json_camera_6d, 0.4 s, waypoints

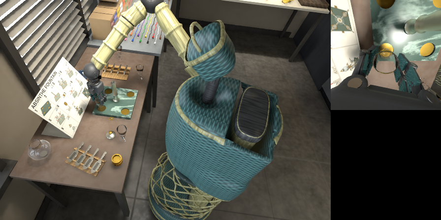R -417 -69 1282, -8 61 79, 91 37 -19, 55. Base. Camera 1869, 7 -62 -78
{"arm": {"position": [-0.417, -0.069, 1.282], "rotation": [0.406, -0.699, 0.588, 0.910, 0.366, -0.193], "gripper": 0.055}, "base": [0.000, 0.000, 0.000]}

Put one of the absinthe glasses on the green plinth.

{"arm": {"position": [-0.417, -0.068, 1.283], "rotation": [0.406, -0.703, 0.583, 0.911, 0.363, -0.196], "gripper": 0.085}, "base": [0.000, 0.000, 0.000]}
